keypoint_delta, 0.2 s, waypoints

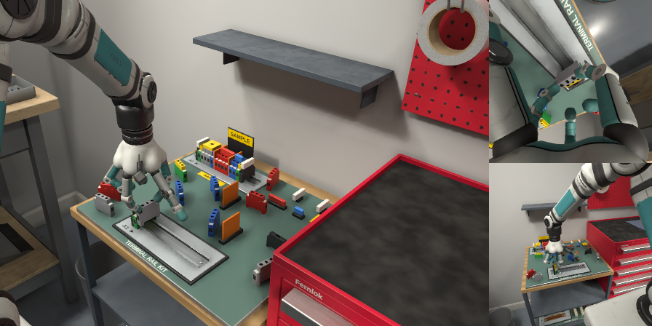R -199 560 792, 0 100 2, -74 -1 67, 104, tips 0 -126 122, 25 -8 147, 16 22 108, -16 22 108, -25 -8 148. Base. Camera 650, 1 50 86, 100 -3 0

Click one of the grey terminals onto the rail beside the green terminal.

R497509503501500500501501500t500500500i494501497m500500500r500500500l507500497 B500500500
